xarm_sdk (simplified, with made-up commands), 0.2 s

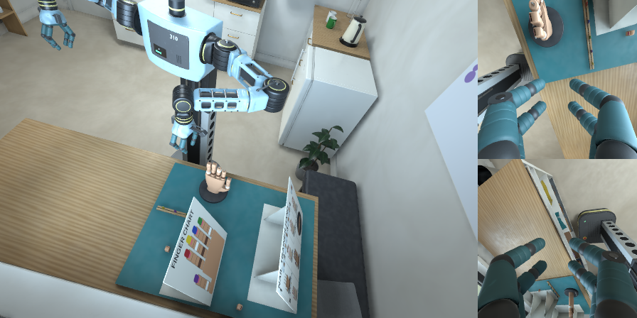R 286 -444 408, 17 13 -98, -98 15 -15, 31, tips 19 -24 131, 19 24 131, -19 23 131, -19 -24 131. L 384 258 318, 0 0 -100, 100 1 0, 32, tips 19 24 131, 19 -24 131, -19 -24 131, -19 24 131. Base. Camera 874 628 1051, -59 -18 -79, -46 87 15
right.set_servo_cartesian([285.5, -444.2, 407.9, -171.2, 8.7, -97.4])
right.set_gripper_position(237)
right.move_thumb(18.6, -23.8, 130.7)
right.move_index(18.6, 23.6, 130.9)
right.move_middle(-18.6, 23.5, 130.8)
right.move_ring(-18.6, -23.5, 131.0)
left.set_servo_cartesian([383.7, 257.7, 317.9, -179.9, 0.0, 90.3])
left.set_gripper_position(241)
left.move_thumb(18.8, 23.7, 131.0)
left.move_index(18.6, -24.2, 130.8)
left.move_middle(-18.6, -24.1, 131.0)
left.move_ring(-18.6, 23.9, 131.4)
base.move(0.0, 0.0, 0.0)

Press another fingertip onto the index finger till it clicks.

right.set_servo_cartesian([284.0, -443.2, 408.7, -171.1, 8.7, -97.4])
right.set_gripper_position(241)
right.move_thumb(18.6, -24.5, 130.7)
right.move_index(18.6, 23.8, 130.9)
right.move_middle(-18.6, 23.8, 130.9)
right.move_ring(-18.6, -23.6, 130.9)
left.set_servo_cartesian([382.4, 258.8, 317.9, -180.0, 0.1, 90.3])
left.set_gripper_position(244)
left.move_thumb(18.7, 24.1, 130.9)
left.move_index(18.6, -24.1, 130.9)
left.move_middle(-18.6, -23.3, 131.3)
left.move_ring(-18.6, 23.7, 131.4)
base.move(-12.5, 16.7, -2.7)
